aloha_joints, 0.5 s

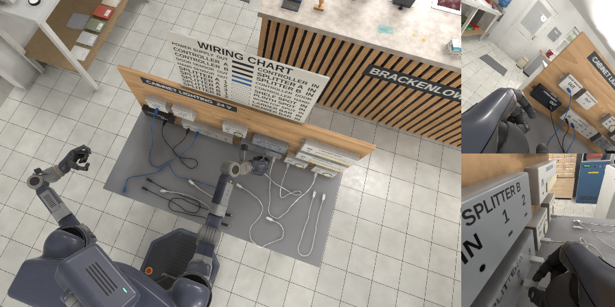R joints -9 40 8 59 -50 -67 112, 690 -292 84, 64 -4 -77, -2 -100 3, 0, tips 14 37 123, 16 59 125, 7 45 63, -10 43 56, -22 41 51. L joints 89 30 -30 71 99 -94 1, 399 443 180, 33 -93 -14, -94 -34 0, 25, tips 16 -19 107, 17 -74 108, 6 -44 74, -10 -40 66, -21 -39 60. Torso joints 669. Base. Camera 250 -273 1402, 30 10 -95, 33 -94 0
[1.559, 0.519, -0.532, 1.236, 1.724, -1.645, 0.025, 0.26, 0.016, -0.019, 0.107, 0.017, -0.074, 0.108, 0.006, -0.044, 0.074, -0.010, -0.040, 0.066, -0.021, -0.039, 0.060, -0.157, 0.695, 0.144, 1.031, -0.868, -1.177, 1.955, 0.00, 0.014, 0.037, 0.123, 0.016, 0.059, 0.125, 0.007, 0.045, 0.063, -0.010, 0.043, 0.056, -0.022, 0.041, 0.051, 0.669, 0.000, 0.000, 0.000]

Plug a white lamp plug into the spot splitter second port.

[1.555, 0.522, -0.533, 1.231, 1.724, -1.640, 0.023, 0.26, 0.016, -0.019, 0.107, 0.017, -0.074, 0.108, 0.006, -0.044, 0.074, -0.010, -0.040, 0.066, -0.021, -0.039, 0.059, -0.161, 0.746, 0.138, 0.946, -0.896, -1.188, 1.998, 0.00, 0.018, 0.060, 0.113, 0.020, 0.036, 0.114, 0.007, 0.045, 0.063, -0.010, 0.042, 0.056, -0.021, 0.041, 0.051, 0.669, 0.000, 0.000, 0.000]
